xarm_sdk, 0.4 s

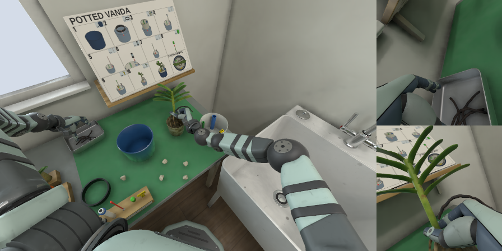R 582 215 925, 10 96 -26, 99 -8 9, 0, tips 21 34 105, 14 41 105, 5 38 53, -8 37 47. L 417 620 863, 0 -1 -100, -99 -13 0, 81, tips 13 11 103, 20 -85 105, 5 -90 105, -8 -34 55. Base. Head 15 51. Camera 128 23 1445, 60 16 -78, 25 -97 0
right.set_servo_cartesian([582.1, 215.0, 925.1, 160.0, -74.1, 104.8])
right.set_gripper_position(0)
right.move_thumb(21.5, 34.3, 104.5)
right.move_index(14.3, 41.0, 104.9)
right.move_middle(5.4, 37.8, 52.8)
right.move_ring(-8.5, 36.5, 47.1)
left.set_servo_cartesian([416.7, 620.2, 863.0, 179.9, -0.8, -82.3])
left.set_gripper_position(850)
left.move_thumb(12.9, 10.8, 103.0)
left.move_index(19.6, -85.5, 105.5)
left.move_middle(4.9, -89.7, 105.1)
left.move_ring(-8.3, -33.8, 55.1)
base.move(0.0, 0.0, 0.0)
head.move(14.6, 51.3)

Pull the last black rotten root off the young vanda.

right.set_servo_cartesian([582.3, 214.8, 898.3, 159.9, -74.1, 104.8])
right.move_thumb(18.1, 43.5, 101.5)
right.move_index(15.8, 30.5, 100.8)
right.move_middle(5.4, 37.8, 52.9)
right.move_ring(-8.5, 36.5, 47.2)
left.set_servo_cartesian([416.8, 619.9, 863.2, 179.9, -0.8, -82.3])
left.move_thumb(12.6, 10.3, 103.7)
left.move_index(19.2, -88.2, 104.6)
left.move_middle(5.2, -89.7, 104.5)
left.move_ring(-8.4, -33.9, 54.6)
